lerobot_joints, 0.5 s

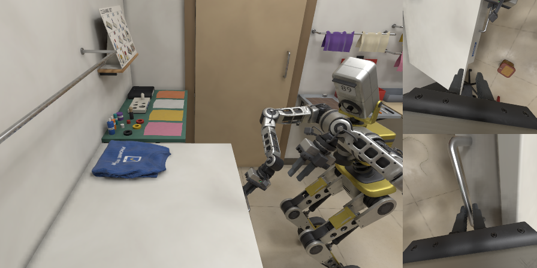R joints 91 2 -110 83 57 -73 9, 534 34 701, 57 -7 -82, 82 -10 57, 14. L joints 116 64 -81 108 93 -93 -53, 462 288 993, 49 -6 -87, -86 11 -50, 29. Torso joints 217. Base. Camera 900 928 1526, -15 -87 -48, -99 16 2
{"right_j1.pos": 90.6, "right_j2.pos": 2.3, "right_j3.pos": -109.6, "right_j4.pos": 82.7, "right_j5.pos": 56.6, "right_j6.pos": -72.6, "right_j7.pos": 8.9, "right_grip.pos": 12, "left_j1.pos": 116.5, "left_j2.pos": 64.4, "left_j3.pos": -81.5, "left_j4.pos": 107.6, "left_j5.pos": 93.0, "left_j6.pos": -93.3, "left_j7.pos": -53.1, "left_grip.pos": 27, "t1.pos": 217.2, "forward.pos": 0.0, "left.pos": 0.0, "turn_left.pos": 0.0}

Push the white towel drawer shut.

{"right_j1.pos": 90.5, "right_j2.pos": 2.2, "right_j3.pos": -109.4, "right_j4.pos": 81.3, "right_j5.pos": 56.7, "right_j6.pos": -72.0, "right_j7.pos": 7.8, "right_grip.pos": 12, "left_j1.pos": 116.4, "left_j2.pos": 64.4, "left_j3.pos": -81.5, "left_j4.pos": 107.6, "left_j5.pos": 92.9, "left_j6.pos": -93.3, "left_j7.pos": -53.1, "left_grip.pos": 27, "t1.pos": 217.3, "forward.pos": -0.1, "left.pos": 0.0, "turn_left.pos": 0.0}
